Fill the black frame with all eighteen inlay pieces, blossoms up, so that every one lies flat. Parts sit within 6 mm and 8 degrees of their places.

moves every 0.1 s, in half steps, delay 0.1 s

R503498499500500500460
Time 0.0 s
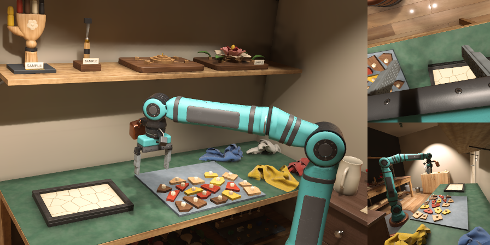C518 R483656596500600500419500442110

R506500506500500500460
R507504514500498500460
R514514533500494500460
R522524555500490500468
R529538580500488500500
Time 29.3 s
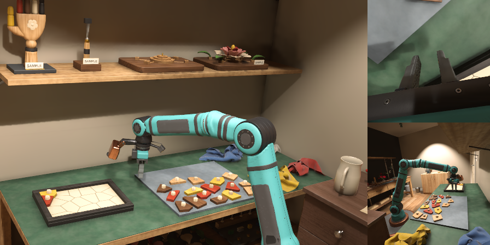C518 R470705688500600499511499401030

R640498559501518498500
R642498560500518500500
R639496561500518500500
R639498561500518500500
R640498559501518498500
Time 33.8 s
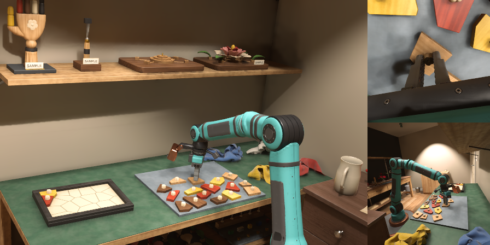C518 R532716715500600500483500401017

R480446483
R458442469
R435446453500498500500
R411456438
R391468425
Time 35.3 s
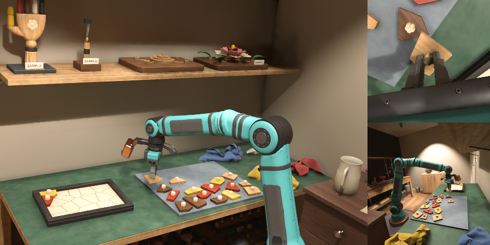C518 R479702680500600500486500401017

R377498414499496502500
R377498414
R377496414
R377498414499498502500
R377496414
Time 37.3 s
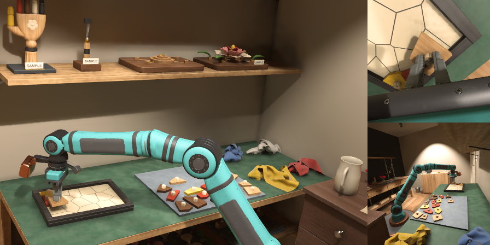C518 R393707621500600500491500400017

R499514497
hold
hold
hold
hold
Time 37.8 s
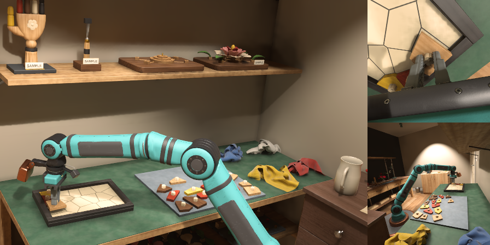C518 R392710620500600500491500400017

hold
hold
R504496500
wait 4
R503498499
R503502499
R503508499
R503512499
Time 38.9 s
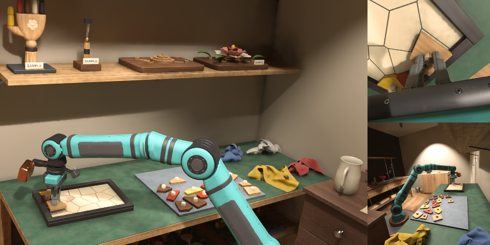C518 R392711621500600500491500400017

R502514501
R502514501
R503512499
R503508499
hold
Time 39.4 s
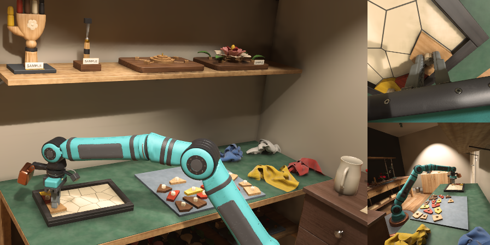C518 R392714621500600500491500400017

hold
hold
R503498499500500500513
hold
hold
hold
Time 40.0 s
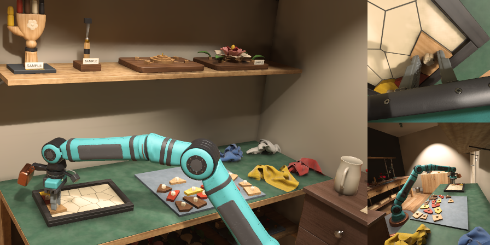C518 R392714621500600500491500400030

R503488499
R503476499
R508466503
R518460509
R534462522500502500500
R556464536500504500500
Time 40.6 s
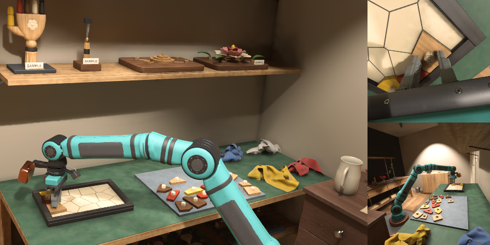C518 R393711621500600500491500400030

R582470550500506500500
R605474565500508500500
R621482575500508500500
R627486579500510500500
R629492580500510500500
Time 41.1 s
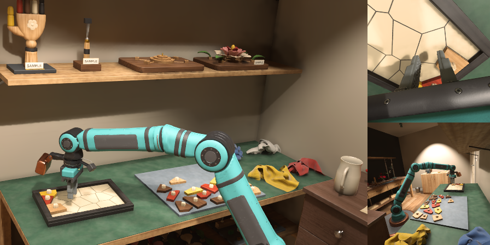C518 R408706631500600500487500401030

R628494582502510501500
R629496580502508501500
R631496581500508500500
R631496581500508500500
R631496581501510498500
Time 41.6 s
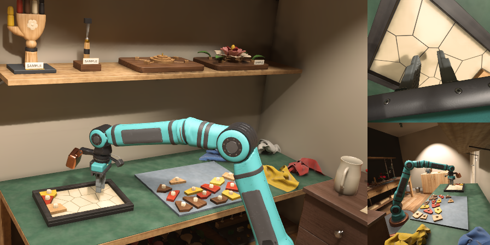C518 R433705647499600500481500402030

R631496581501510498500
R631496581501510498500
R631496581500508500500
R628498582500508500500
R629498580500508500500
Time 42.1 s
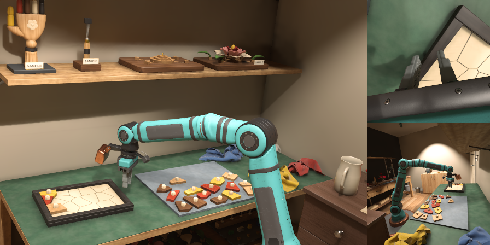C518 R458705663500600499475499403030

R629500580501510498500
R626500578501510498500
R617504573501510498500
R599506564501508498500
R580510549
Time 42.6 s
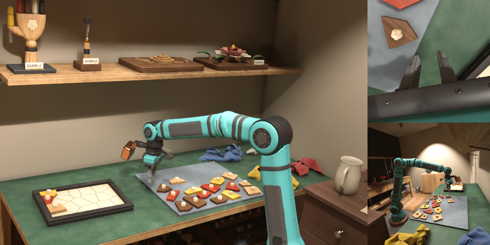C518 R482705678500600499469499405030

R560512536
R540516523
R525516513502502501500
R512518508
R506514502
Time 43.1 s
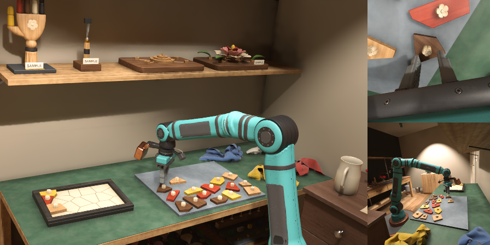C518 R494708686500600500466500406030

hold
hold
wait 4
R500500500
hold
hold
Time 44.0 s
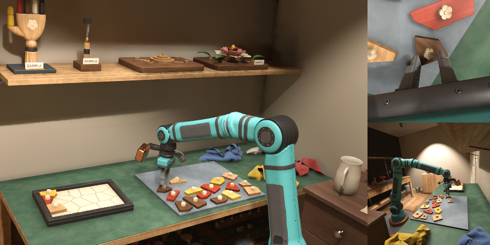C518 R494710686500600500466500406030

R501498498
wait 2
R501508498
R501518498
R501524498
R501522498
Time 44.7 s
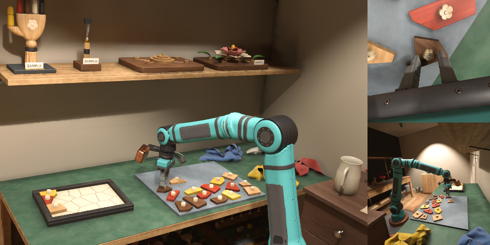C518 R494712686500600500466500406030

R501516498
R503510499
hold
R503502499
hold
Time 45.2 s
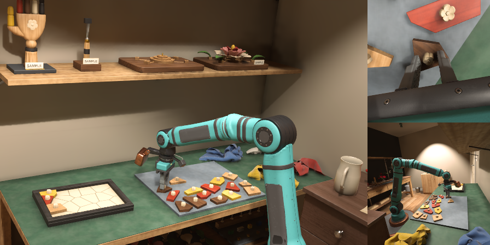C518 R494716686500600500466500406030

R501498498500500500470
hold
hold
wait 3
R500486500
R500474500
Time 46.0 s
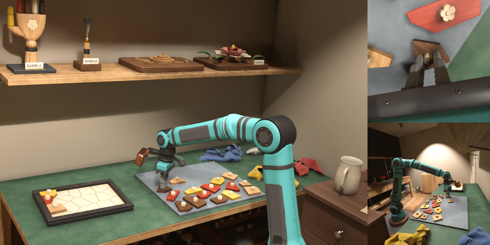C518 R494716686500600500466500406017

R492456495
R480444487500498500500
R456442476500496500500
R434446465500494500500
R409458453500494500500
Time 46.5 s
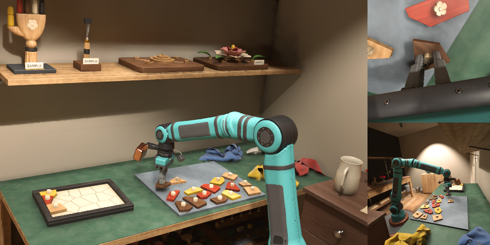C518 R491708685500600500467500406017

R391468444500492500500
R378478438500492500500
R373486435499490502500
R371492434499490502500
R373494435499490502500
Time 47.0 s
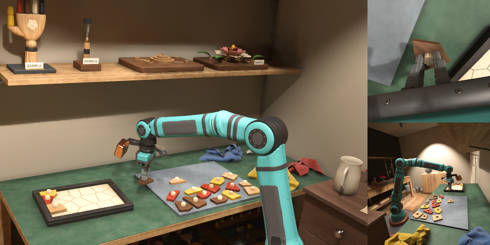C518 R471702675500600500472500404017

R373496435499492502500
R373496435499492502500
R373498435500492500500
R373498435500490500500
R373498435500490500500
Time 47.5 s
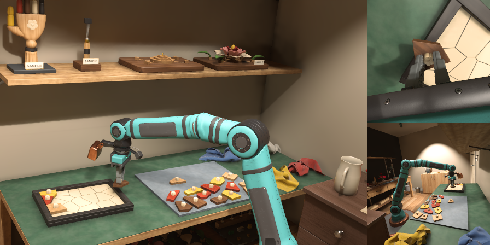C518 R445702662500600500478500403017

R373496435499490502500
R373496435499492502500
R373498435499492502500
R373500435499492502500
R375502436499490502500
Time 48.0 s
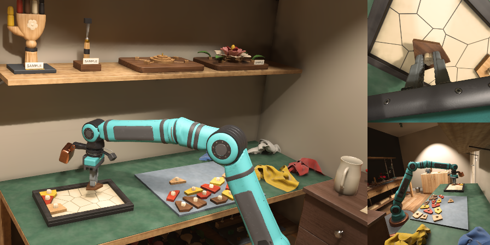C518 R420702650501600500484500401017

R383506442499490502500
R395510445500490500500
R414514457
R433518464
R454520475
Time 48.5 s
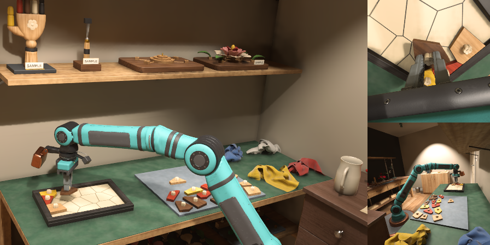C518 R397704639501600500490500401017

R472522484
R485522490
R495520497
hold
R503506499
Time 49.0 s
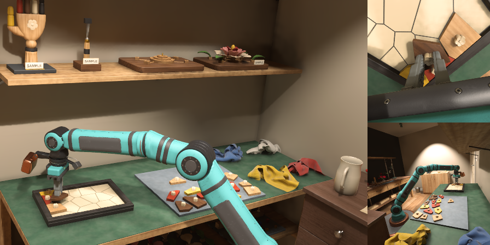C518 R390709635501600500490500400017

R503500499
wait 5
R504496500
hold
hold
hold
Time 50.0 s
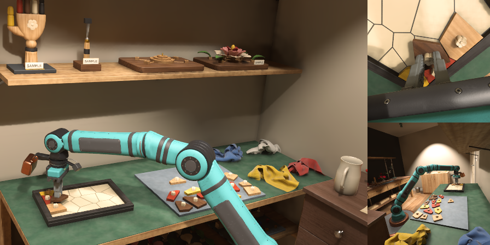C518 R390710635501600500490500400017

hold
R503498499
R503502499
R503508499
R501512498
R501514498
R501514498
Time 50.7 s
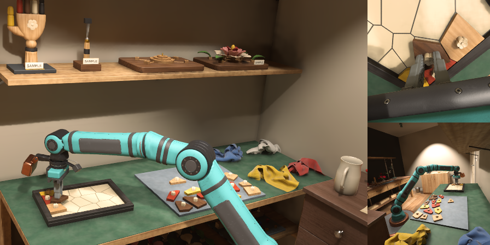C518 R390711636501600500490500400017

R503510499
R503506499
R503502499
hold
hold
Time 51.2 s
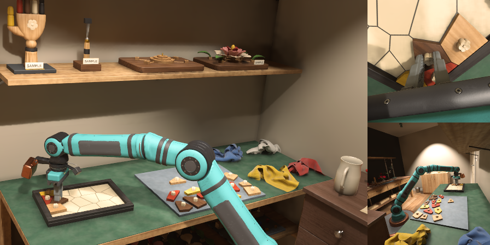C518 R390714635501600500490500400017

hold
R502496501499498502513
hold
hold
R503496499500500500500
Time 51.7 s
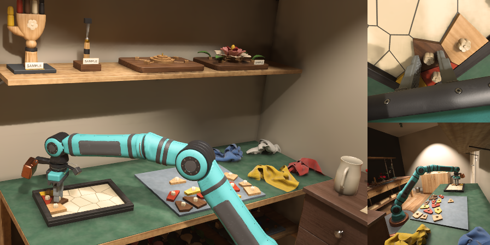C518 R390714636500600499491499400030

hold
R503484499
R504472500
R512462503
R526460507
R552462515502498501500
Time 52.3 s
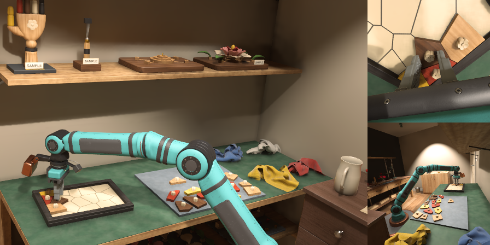C518 R391711636500600499491500400030

R578466524
R605472532500496500500
R627478539500496500500
R640486545500496500500
R644490545500496500500
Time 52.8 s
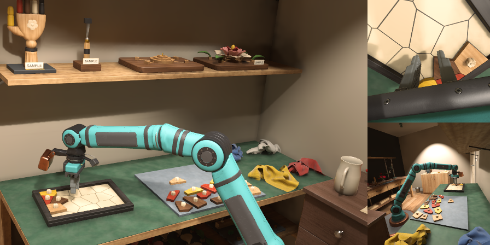C518 R408706641500600500493500400030

R644494545500496500500
R646496543500496500500
R647496545500496500500
R647496545500494500500
R647496545
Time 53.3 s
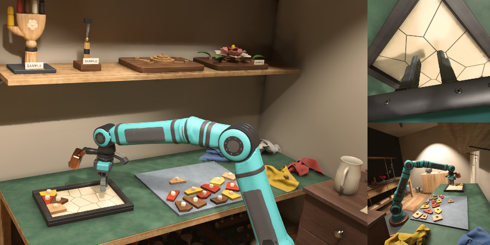C518 R436705650499600500496500400030

R646496546501494498500
R644496545
R644496545501496498500
R646496546500496500500
R647496545500494500500
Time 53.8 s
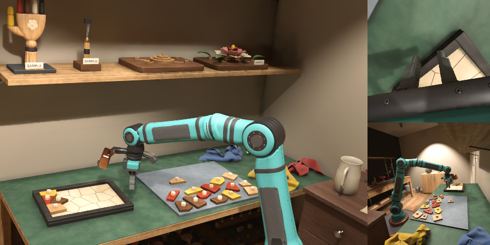C518 R464705659500600500499500400030

R647498545500492500500
R644500542501492498500
R635504541501494498500
R621506537
R599510530
